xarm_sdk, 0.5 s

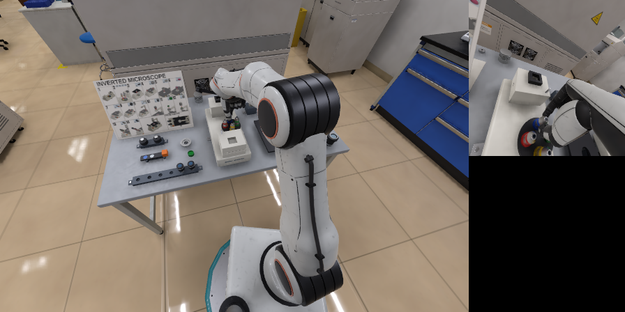R 722 246 840, 1 1 -100, 98 -18 1, 6, tips 19 46 176, 23 84 178, 9 64 89, -15 61 79, -31 59 72. Base. Camera 15 164 1434, 59 5 -80, 9 -100 0
arm.set_servo_cartesian([721.9, 245.8, 839.7, 179.6, -0.4, 79.4])
arm.set_gripper_position(40)
arm.move_thumb(18.9, 46.4, 176.2)
arm.move_index(22.6, 84.1, 178.1)
arm.move_middle(9.4, 64.1, 88.6)
arm.move_ring(-14.8, 61.0, 79.3)
arm.move_little(-31.1, 59.1, 71.9)
base.move(0.0, 0.0, 0.0)

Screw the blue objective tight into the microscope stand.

arm.set_servo_cartesian([721.8, 246.3, 839.6, 179.6, -0.3, 78.9])
arm.set_gripper_position(97)
arm.move_thumb(19.1, 39.1, 176.3)
arm.move_index(21.2, 92.3, 178.3)
arm.move_middle(9.4, 63.2, 90.7)
arm.move_ring(-14.9, 60.0, 81.5)
arm.move_little(-31.3, 58.2, 74.2)
